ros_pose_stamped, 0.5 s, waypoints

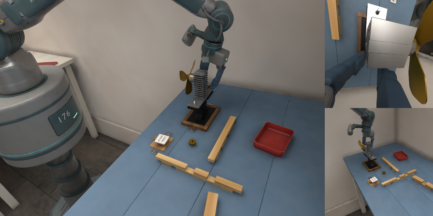R 655 223 931, -21 11 -97, -87 42 24, 34. Base. Camera 733 -509 1340, -28 77 -58, 96 25 -12
pose: {position: {x: 0.6551, y: 0.2228, z: 0.9312}, orientation: {x: 0.528, y: -0.841, z: -0.103, w: 0.062}}
gripper: {position: 0.0339}
base: {forward: 0.0000, left: 0.0000, turn_left: 0.000}

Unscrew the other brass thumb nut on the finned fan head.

pose: {position: {x: 0.6586, y: 0.2249, z: 0.9229}, orientation: {x: 0.380, y: -0.917, z: -0.112, w: 0.044}}
gripper: {position: 0.0099}
base: {forward: 0.0002, left: 0.0000, turn_left: 0.000}
